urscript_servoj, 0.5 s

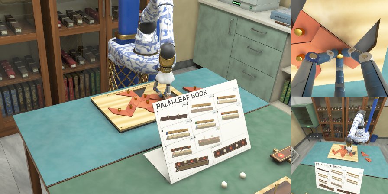R joints 16 39 -8 99 8 49 -81, 490 -163 48, -9 6 -99, 59 81 0, 8, tips 0 -12 146, 11 7 146, -10 6 146. Torso joints 535. Base. Camera 1627 -1029 849, -72 48 -50, 53 85 4
servoj([0.2731, 0.6867, -0.1354, 1.7207, 0.1437, 0.8471, -1.4198])
rq_move(240)
set_thumb([0.000, -0.012, 0.146])
set_index([0.011, 0.007, 0.146])
set_middle([-0.010, 0.006, 0.146])
set_torso([0.535])
set_base([0.000, 0.000, 0.0000])

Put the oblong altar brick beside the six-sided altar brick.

servoj([0.2428, 0.6545, -0.1469, 1.8102, 0.1278, 0.7185, -1.4004])
rq_move(246)
set_thumb([-0.001, 0.005, 0.136])
set_index([-0.012, -0.008, 0.129])
set_middle([0.011, -0.003, 0.133])
